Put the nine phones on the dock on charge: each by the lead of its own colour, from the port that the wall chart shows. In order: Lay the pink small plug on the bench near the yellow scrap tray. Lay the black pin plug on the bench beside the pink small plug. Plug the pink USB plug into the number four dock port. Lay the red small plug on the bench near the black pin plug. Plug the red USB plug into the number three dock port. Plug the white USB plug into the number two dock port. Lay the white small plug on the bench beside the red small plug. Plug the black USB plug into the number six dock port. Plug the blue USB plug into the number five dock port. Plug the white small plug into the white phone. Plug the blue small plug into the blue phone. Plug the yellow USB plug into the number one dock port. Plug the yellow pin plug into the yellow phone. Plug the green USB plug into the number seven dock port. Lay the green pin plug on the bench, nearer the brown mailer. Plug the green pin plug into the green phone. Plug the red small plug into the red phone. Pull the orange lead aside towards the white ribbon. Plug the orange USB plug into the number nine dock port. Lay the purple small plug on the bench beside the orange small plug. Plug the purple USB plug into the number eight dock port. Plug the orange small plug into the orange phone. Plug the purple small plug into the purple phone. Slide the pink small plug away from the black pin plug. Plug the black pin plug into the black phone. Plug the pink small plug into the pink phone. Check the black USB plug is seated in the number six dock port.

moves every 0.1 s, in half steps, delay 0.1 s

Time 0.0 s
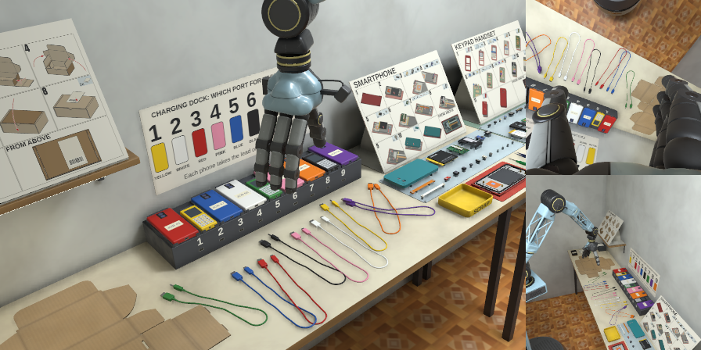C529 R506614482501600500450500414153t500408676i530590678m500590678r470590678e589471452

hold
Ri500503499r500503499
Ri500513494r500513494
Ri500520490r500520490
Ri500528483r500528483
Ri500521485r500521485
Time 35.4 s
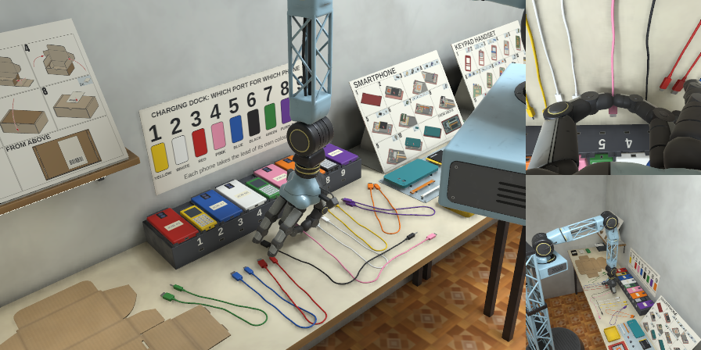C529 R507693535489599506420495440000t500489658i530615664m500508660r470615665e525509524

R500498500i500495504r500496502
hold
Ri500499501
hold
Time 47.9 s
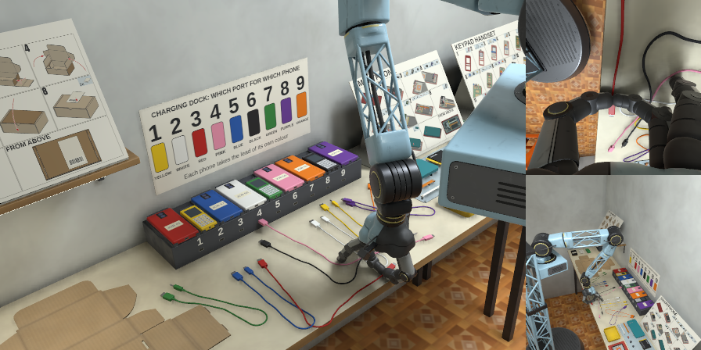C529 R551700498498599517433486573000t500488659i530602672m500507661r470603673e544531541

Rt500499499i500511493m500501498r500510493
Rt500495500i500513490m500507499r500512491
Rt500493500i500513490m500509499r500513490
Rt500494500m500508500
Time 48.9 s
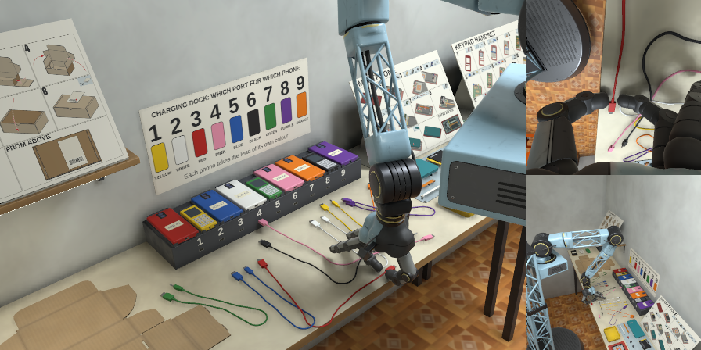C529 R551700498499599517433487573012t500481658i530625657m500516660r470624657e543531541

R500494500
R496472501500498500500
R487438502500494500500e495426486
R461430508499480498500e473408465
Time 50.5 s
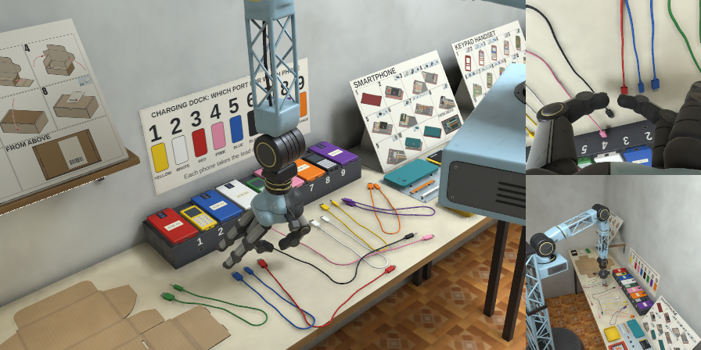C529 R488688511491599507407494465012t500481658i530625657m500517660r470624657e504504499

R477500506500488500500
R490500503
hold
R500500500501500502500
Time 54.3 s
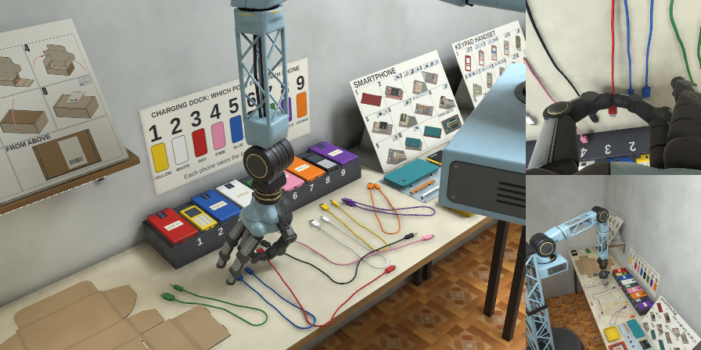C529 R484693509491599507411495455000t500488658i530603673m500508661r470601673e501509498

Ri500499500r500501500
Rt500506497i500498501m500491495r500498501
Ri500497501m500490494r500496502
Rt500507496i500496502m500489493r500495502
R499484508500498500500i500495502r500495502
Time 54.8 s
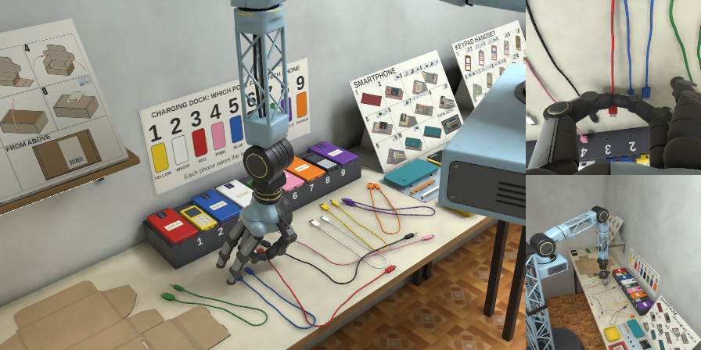C529 R484693509491599507411495455000t500488658i530601673m500508661r470601673e501509497

R497460520i500496502r500496502
R491450546499486496500i500496502r500497502
R482462579499468488500
R477496592498466487500t500508495m500487492
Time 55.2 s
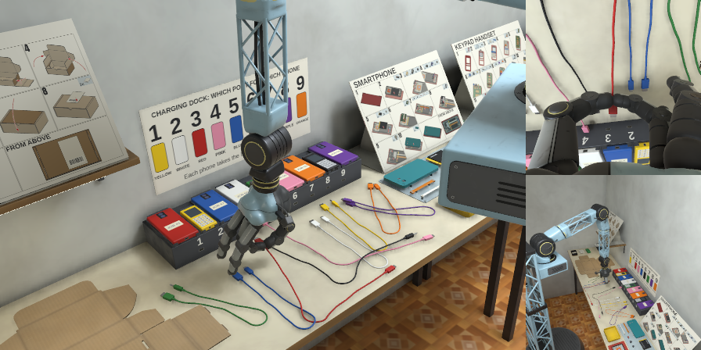C529 R483686514492599506413496451000t500489658i530596675m500508661r470597675e504503499

R481540580499478491500t500509494m500485490
R486556556t500510494m500484490e496564525
R486544535502498499500i500501499m500484489r500501499e491552511
R486526518i500503499m500483489r500502499e493530505
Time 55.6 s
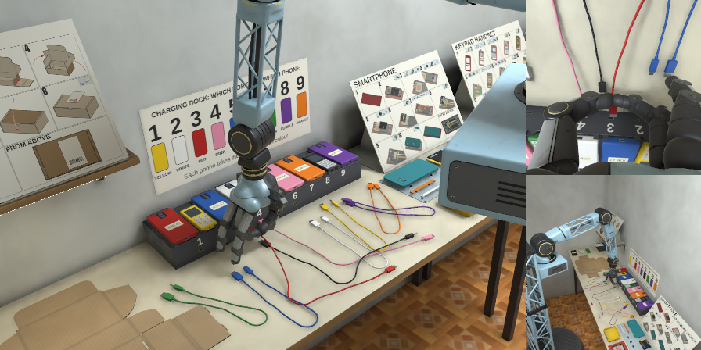C529 R479691530497600504423500436000t500489658i530595676m500507661r470595676e506511506

R491512511t500511493i500504498m500482488r500503498e497516502
R496506505t500510494i500501500m500484490r500501500e498508501
R498502501t500507496i500497501m500489493r500498501e501502502
R498502501501500502500e499502498
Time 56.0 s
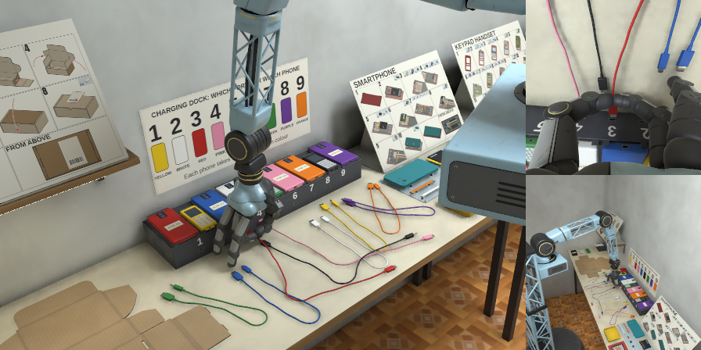C529 R477695533498600504423501436000t500489658i530598675m500507661r470598675e505516507

Re499500498
hold
hold
hold
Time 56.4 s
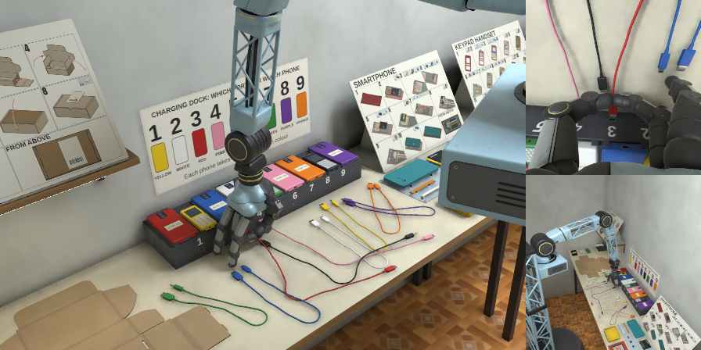C529 R477695534497600505423501436000t500489658i530594676m500508661r470595676e505516507

R495498506500500497500
R492498513502500496500
R490502514
R493506510
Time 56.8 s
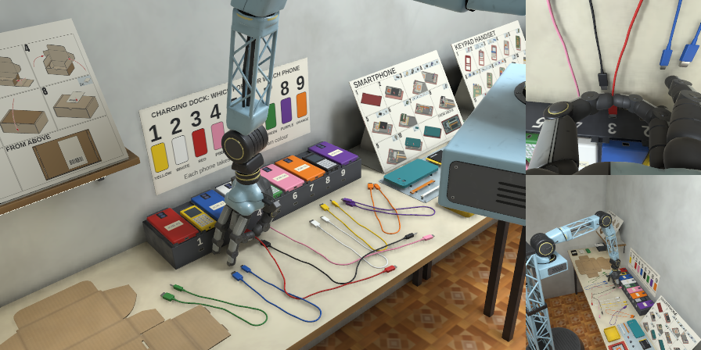C529 R476695535499600506423503436000t500489658i530594676m500508661r470595676e504517506

R491504511
R490502510
R489500508m500488493
R490498510t500509495m500486491
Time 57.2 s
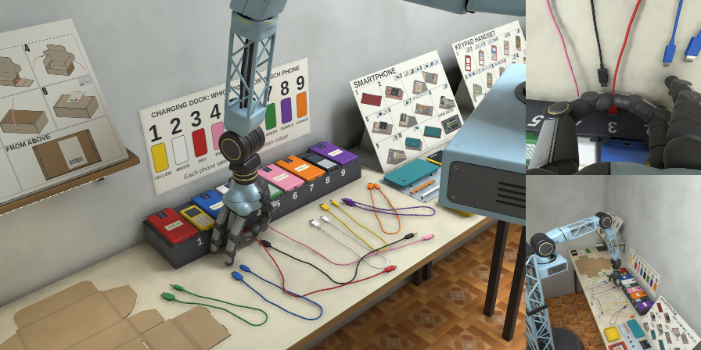C529 R475696537499600505423503436000t500489658i530594676m500508661r470595676e504519506

Rt500510493m500484489
R493496507t500511493m500482488
Rt500513492m500480486
Rt500514491m500478485
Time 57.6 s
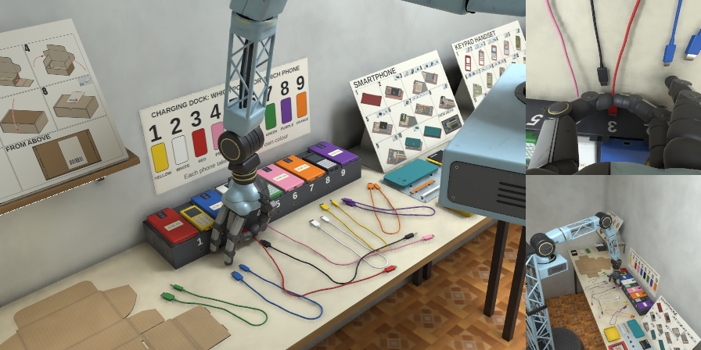C529 R474696537499600505423503436000t500489658i530594676m500508661r470595676e504519506

hold
Rm500478484
hold
R486494508501496502500
R481494511501494502500
R481494511
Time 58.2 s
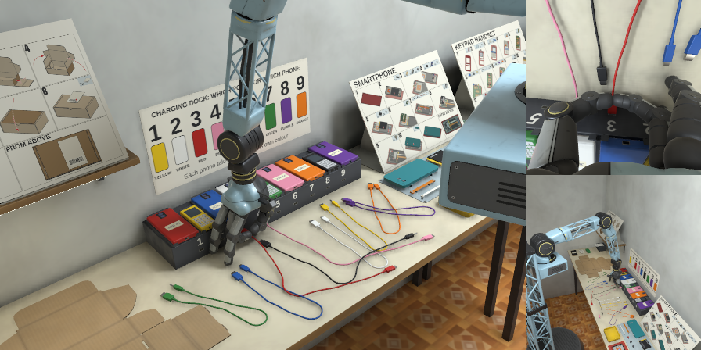C529 R474696537499600506424503435000t500489659i530594676m500507661r470595676e504519506

R487496509500498500500
hold
hold
R495498503
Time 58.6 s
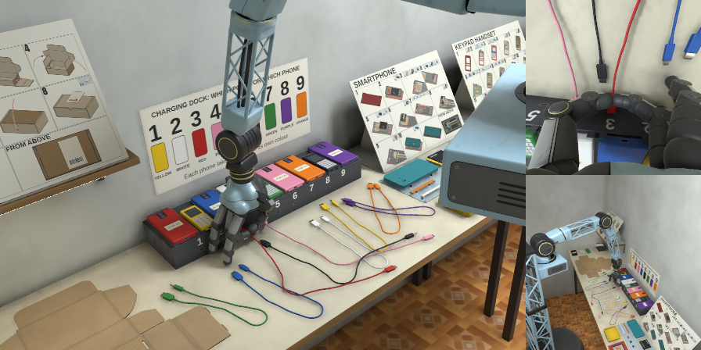C529 R473696538500600505425503434000t500489659i530594676m500507661r470595676e504519506

R500498497500500500500t500509493i500508496m500485489r500506497
R502498496t500500497i500520489m500498495r500513493
R505498494t500493500i500524486m500508499r500522487
R507492490t500492500i500520487m500510499r500523485
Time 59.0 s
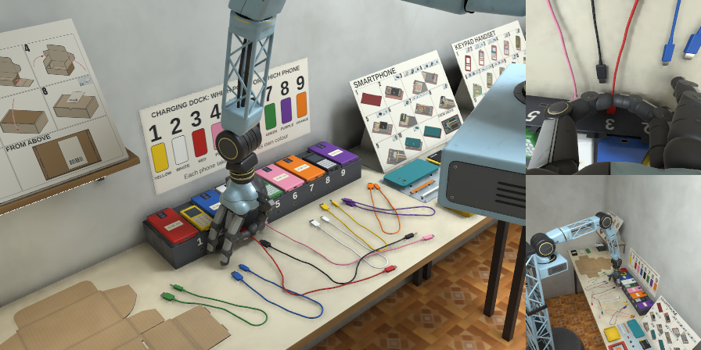C529 R473696537500600505425503434000t500488658i530608670m500508660r470603672e504519506

R512484486i500513490m500510501r500517487
R527466486m500504501
R546454489498502501500t500499500i500503497
R571464513498506504500r500503497
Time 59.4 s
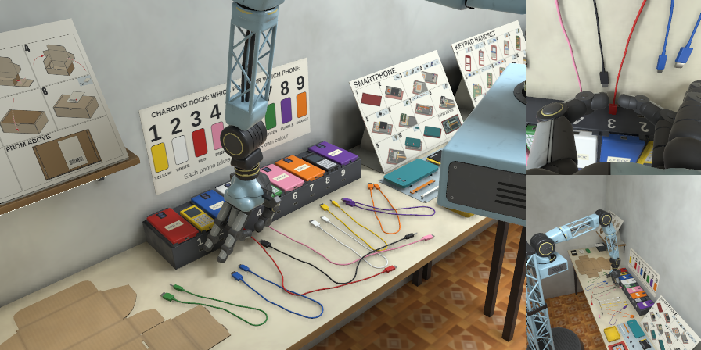C529 R478691534499600505425503434013t500481658i530624658m500517660r470620661e505514505

R593488537499510506500r500503497
R602502550500512507500i500503497r500503497
R602502550499512508500r500503497
R602500547499510508500r500503497
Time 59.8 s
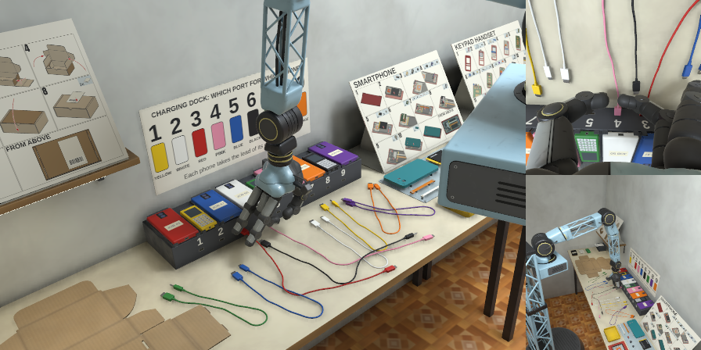C529 R497688542495600505420499440013t500481658i530622660m500517660r470618663e517507516

R597500546500510507500r500503497
R574500536501508504500i500504496
R548500522500506503500r500505496
R525500511
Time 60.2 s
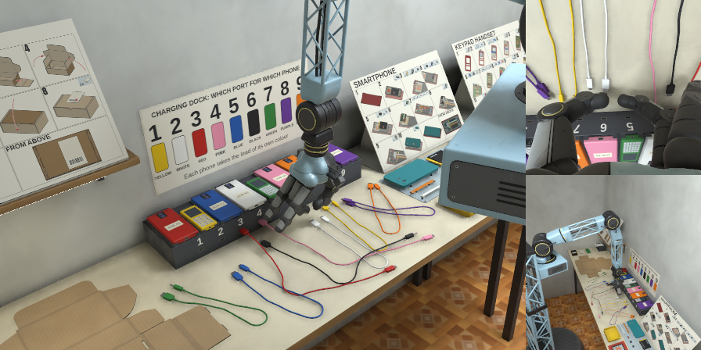C529 R515688550491599506416495445013t500481658i530622660m500517660r470616665e536506530

R515500507
Rr500505496
R501500502r500505496
R501500502
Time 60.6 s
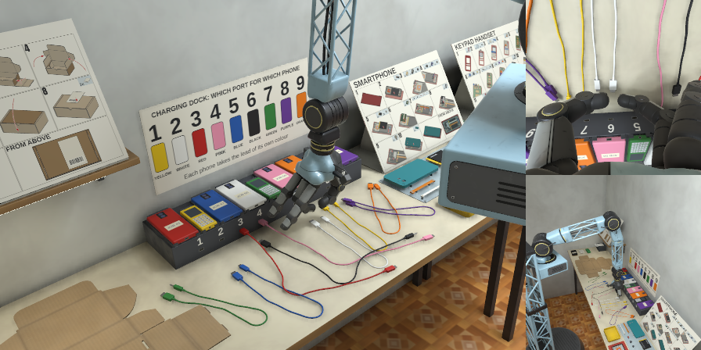C529 R518688552490599506416495446013t500481658i530622660m500517660r470623659e540506533

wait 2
Rr500502498
R500502497
R505520487
R511540477501498502500r500503497
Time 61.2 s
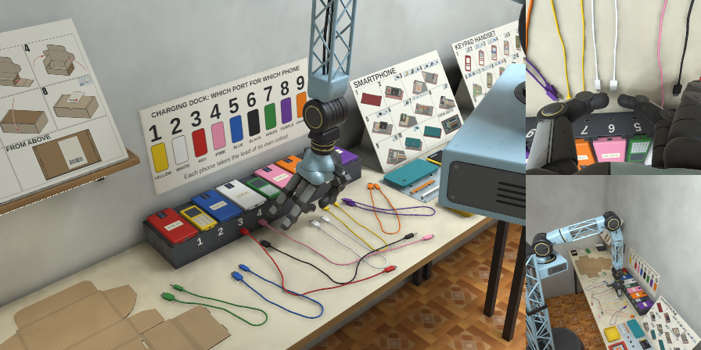C529 R518688551490599506416495446013t500481658i530622660m500517660r470623659e540507533

R509548479
R506546488
R501538494
R499526498
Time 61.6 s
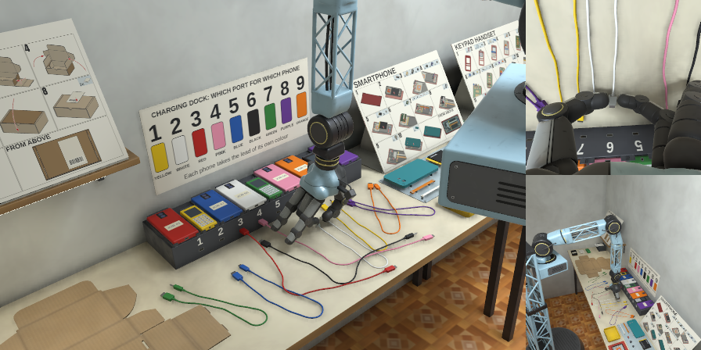C529 R520697548490599506416495445013t500481658i530622660m500517660r470623659e538514534

R500516500
R500508500
R500504500
hold
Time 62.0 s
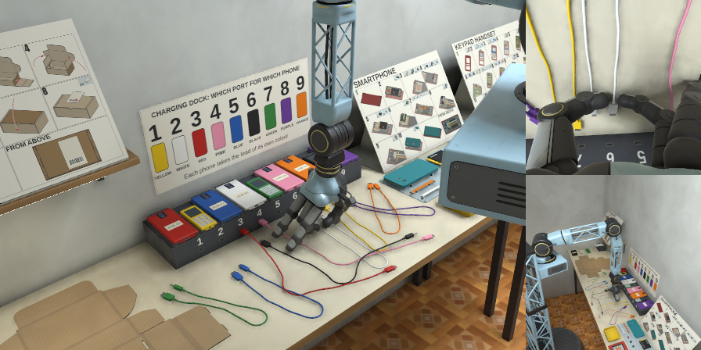C529 R520701548490599506416495445012t500481658i530622660m500517660r470623659e537518535

hold
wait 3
Rt500503501i500503497m500496500r500502498
Rt500504501m500495500
Rm500495500
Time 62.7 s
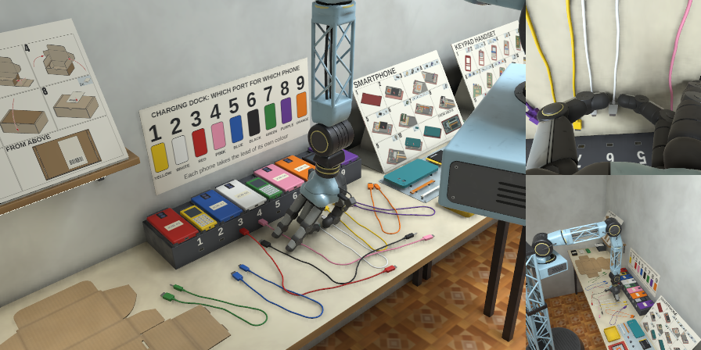C529 R520701548490599506416495445009t500483657i530621660m500515660r470622659e537518535

Rt500504500m500495500
Rt500504500m500495500
Rm500495500
R499498498t500503500m500495500
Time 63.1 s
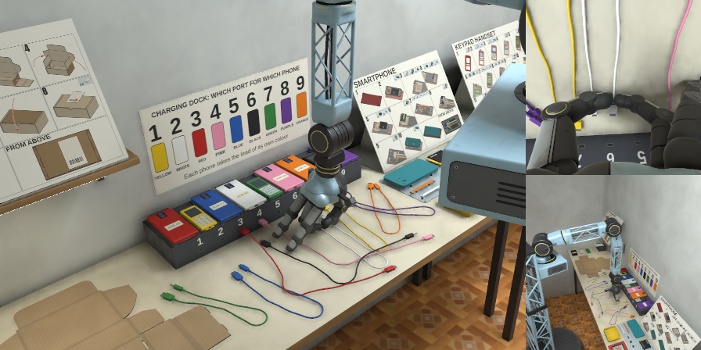C529 R520701548490599506416495445000t500487658i530621660m500510660r470622660e537518535

R499488498t500504500m500495500
R499474498t500500499m500498499
R500460500t500505497i500502498m500492495r500501499
R500460500t500508495i500498502m500486491r500497502
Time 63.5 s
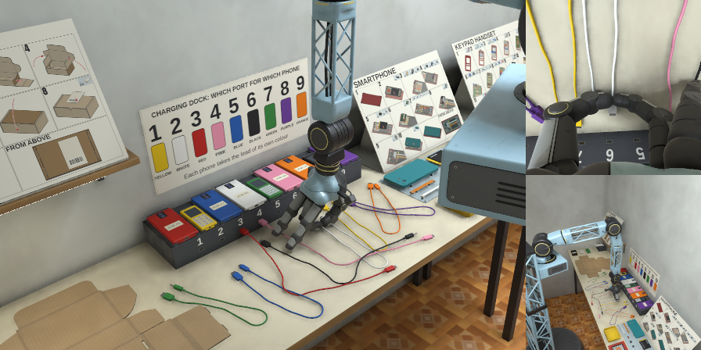C529 R520699548490599506417495445000t500488659i530621660m500508662r470622660e537515534

R500474500t500511494i500494505m500483489r500494505
R500488500t500511493i500492506m500482488r500493506
R500496500i500492506r500495504
Rt500511493i500494504r500495503
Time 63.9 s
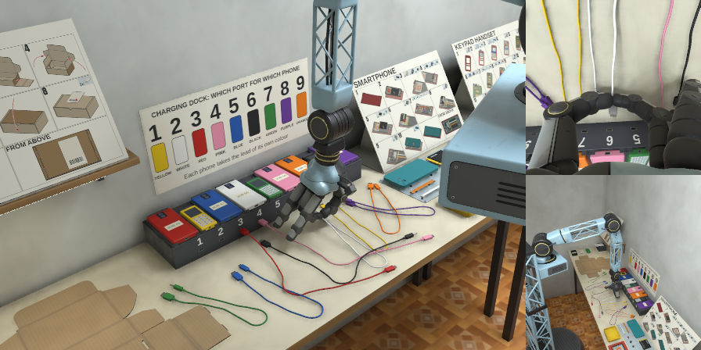C529 R520693548490599506417495445000t500488658i530615665m500507661r470614666e538509533

Ri500494504m500481488r500496503
Ri500495503m500481487
Rt500512493i500495503
Rt500512492i500496502m500480486r500501499
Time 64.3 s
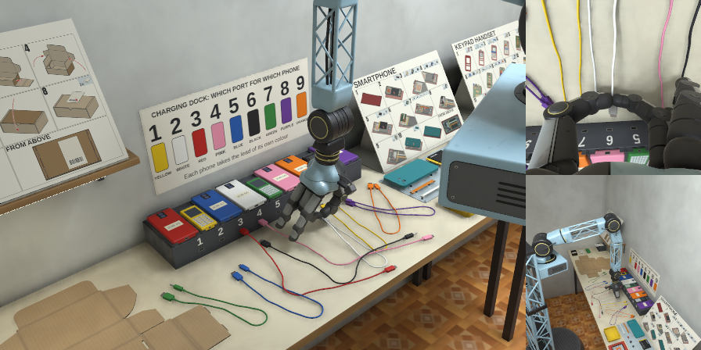C529 R520692548490599506417495445000t500488658i530608670m500507661r470607671e539509533

R491488501t500513492i500496502
R476468507499498498500i500496502m500479486
R455446505499496496500i500495502m500479485
R435430495501494494500t500514491m500477484
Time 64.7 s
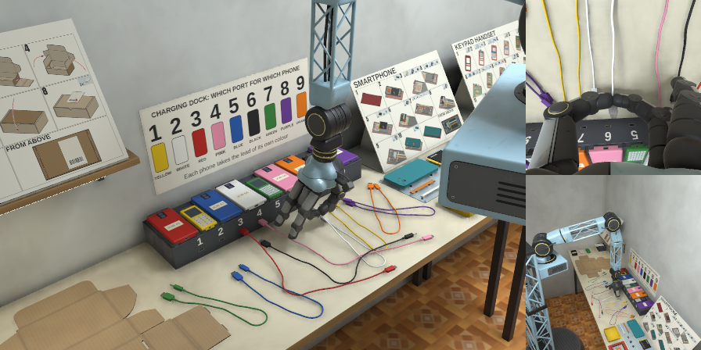C529 R518689548490599506417495445000t500489658i530602673m500507661r470604673e538507532

R423430474501494494500i500496502
R418440453499494496500i500496502
R417456439499494496500
R416470430499494496500e424474414
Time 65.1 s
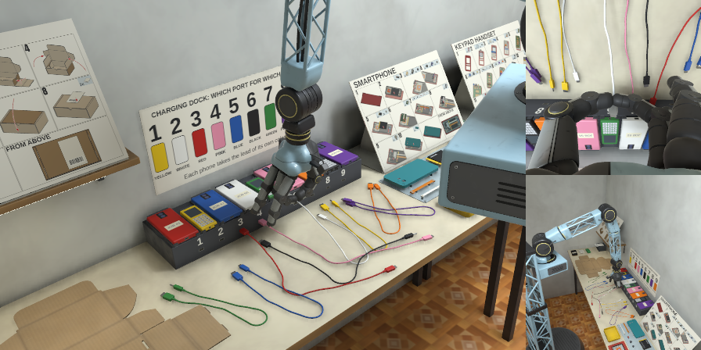C529 R500674542493600505420498441000t500489658i530596676m500507661r470603673e524493515

R413486427501496494500e419492410
R411504426501496494500e421510416
R419532435500494497500e424536431
R427558449500496497500e431560448
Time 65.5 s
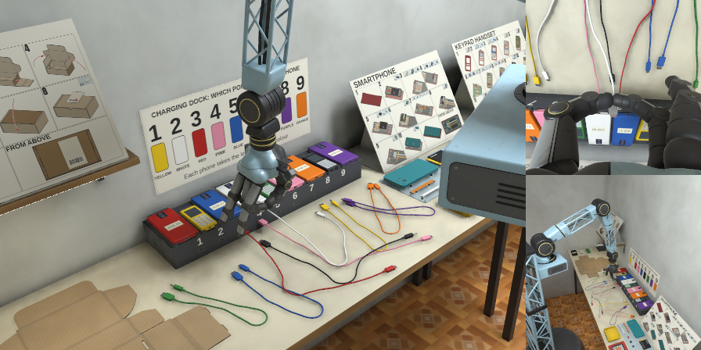C529 R483672528497600505421501438000t500489658i530595676m500507661r470603673e511493501

R438576468e444578469
R449582490
R463572507
R474550516
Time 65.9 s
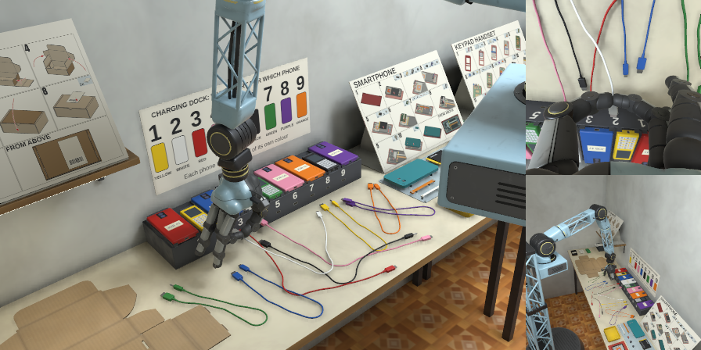C529 R468689521499600505422502437000t500489658i530595676m500507661r470603673e497512494

R484528516
R493514510
R496506505
R498502504501498502500
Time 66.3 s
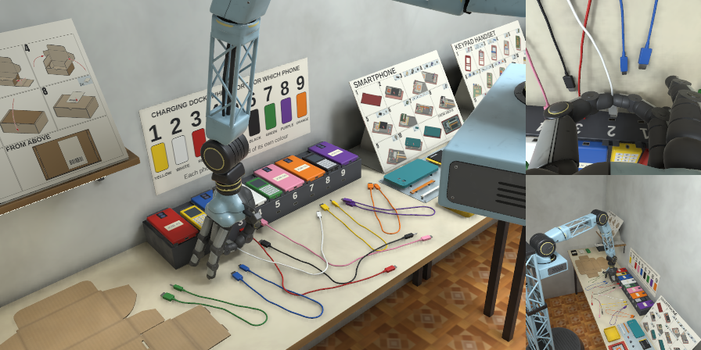C529 R465695523498600505422502437000t500489658i530595676m500507661r470603673e497517495

hold
hold
R500500500
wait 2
R497502510499500498500
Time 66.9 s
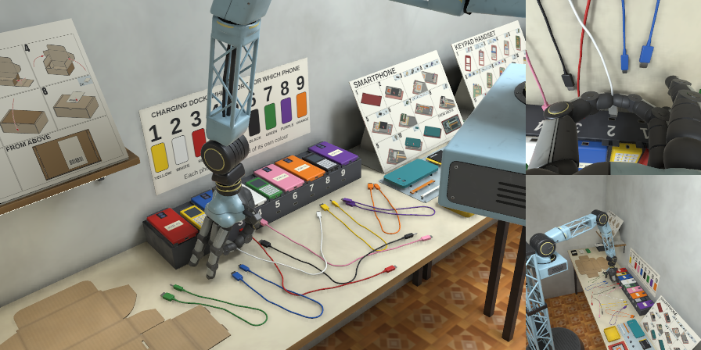C529 R465695524498600506423502436000t500489658i530595676m500507661r470603673e497517495

R493502517498502494500
R492504516
R491506511
R491504509
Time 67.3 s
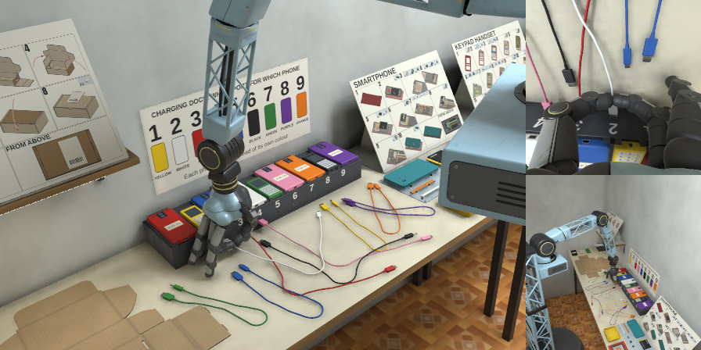C529 R464696527500600505423503437000t500489658i530595676m500507661r470603673e497520496

R488500511
R488498511t500512492m500480486
R488498511i500501499r500506496
Rt500513492i500502499m500479486
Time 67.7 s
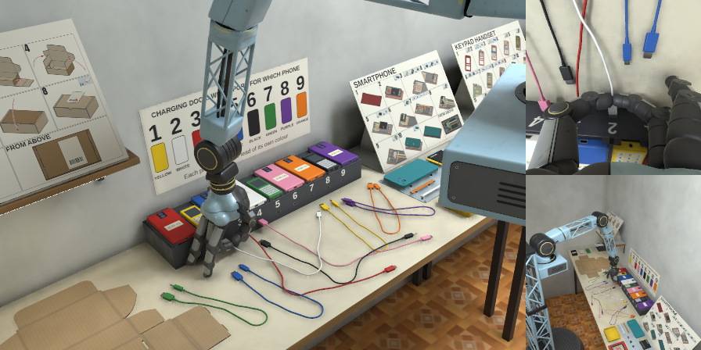C529 R462696528501600505423503437000t500489659i530595676m500507661r470603673e497521496

R491498509t500513491m500479485
Rt500511493m500481488
Rt500509494i500503498m500485490r500505496
Rt500507496i500506497m500489493r500507495
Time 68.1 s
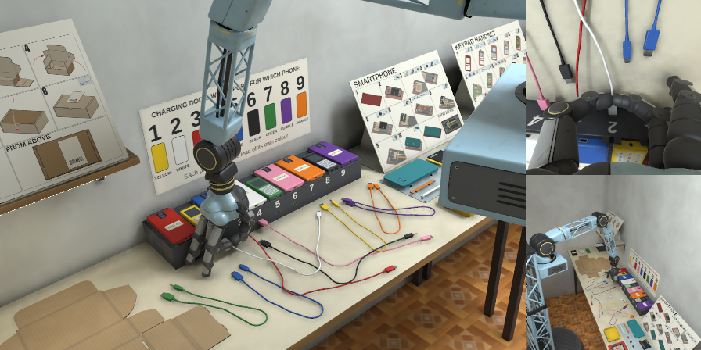C529 R462697528501600505422504437000t500489659i530597675m500507661r470606672e497521496

Rt500506496i500509495m500490494r500509494
R493496507501498502500i500509495r500510493
R487494509501494502500t500507496m500489493
R481494511500492500500
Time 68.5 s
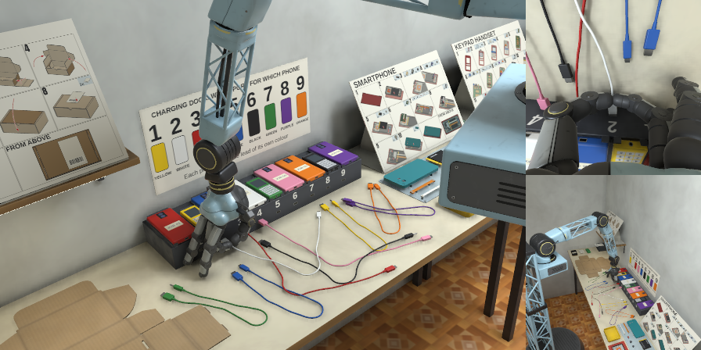C529 R462696528500600505423503436000t500488659i530605671m500507662r470611668e497521496

R483494510500494500500t500508495m500487492
hold
Rt500509494m500486491r500501499
Rt500510493i500499501m500485490
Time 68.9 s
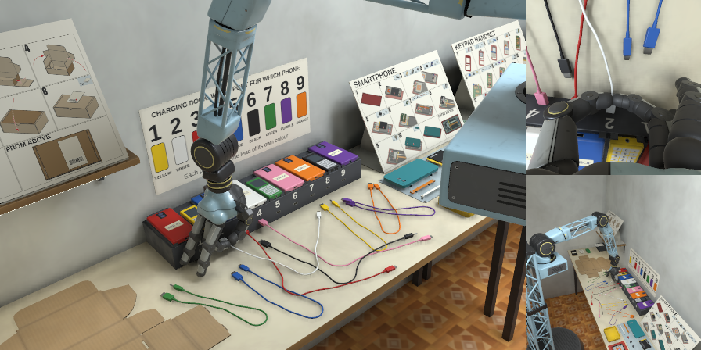C529 R461696528501600505425504434000t500488659i530608669m500507662r470614666e497521497

hold
Rt500511493i500497502m500484489r500502499
R491498509r500504497
R495500503t500505495i500503498m500491492r500505496
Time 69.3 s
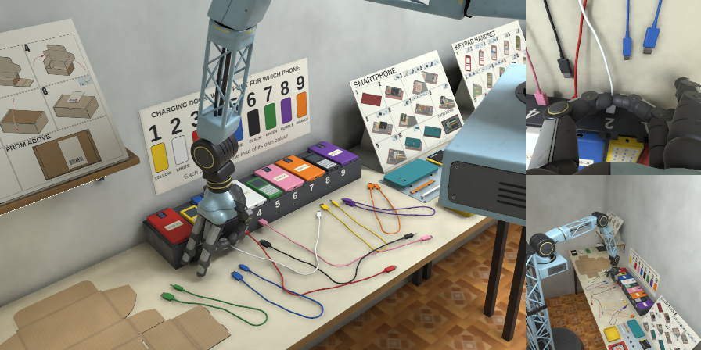C529 R461696528501600505425504434000t500488659i530606670m500507662r470612667e497521496

R500502500500500500500t500496498i500513491m500505497r500507494
R503500498t500488500i500516489m500514498r500508493
R504498495t500487500i500514489m500516500r500509493
R507492490
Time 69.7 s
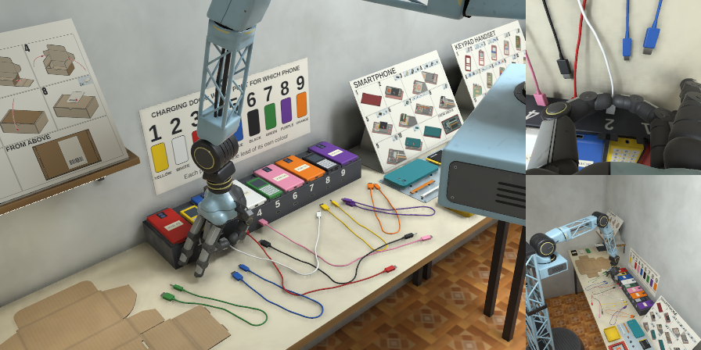C529 R461696528501600505425504434003t500485658i530617664m500511659r470619662e496521496

R514484488t500496500m500505501
R533466491500504500500
R554454501498506501500
R581466528498512504500
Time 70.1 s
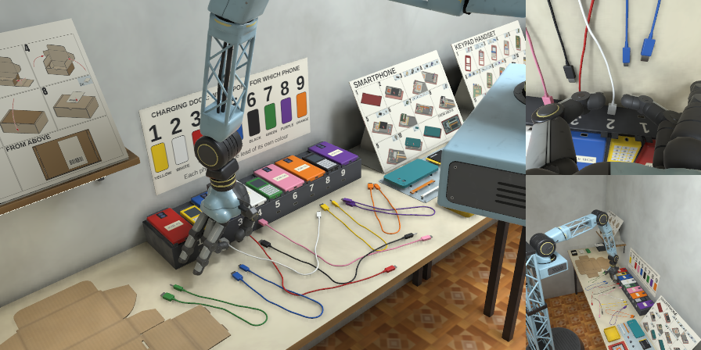C529 R466691526500600505424503435024t500475658i530624657m500523660r470624657e499512497

R601488556499516506500
R609502570499518506500
R607502571499518506500
R609500570501518504500
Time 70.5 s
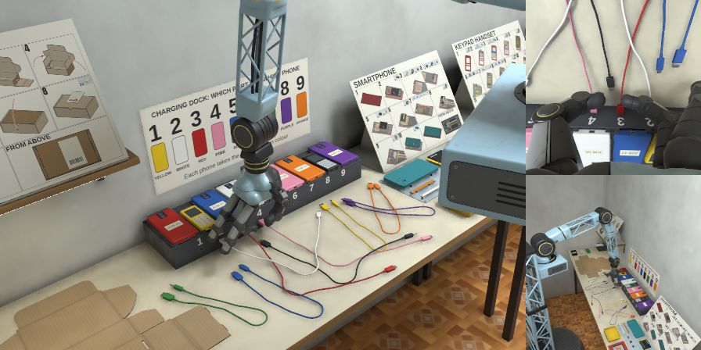C529 R485688536497600505418500443024t500475658i530624657m500523660r470624657e510508509

R610500572502518506500
R609500570502518506500
R604500566499516506500
R581500553501514504500
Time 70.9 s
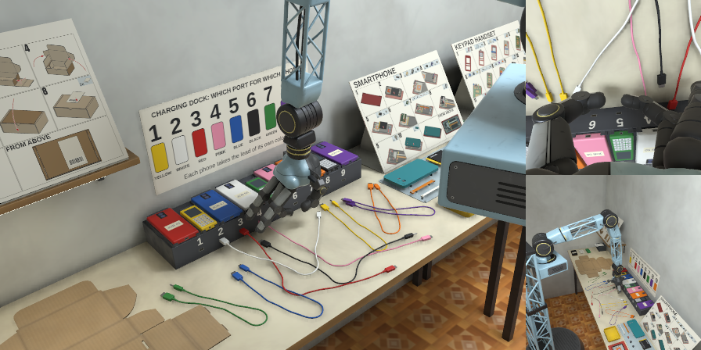C529 R511688552493600507410497456024t500475658i530624657m500523660r470624657e535506530

R557502535502510503500
R530500518501506502500
R514500510
R505500504
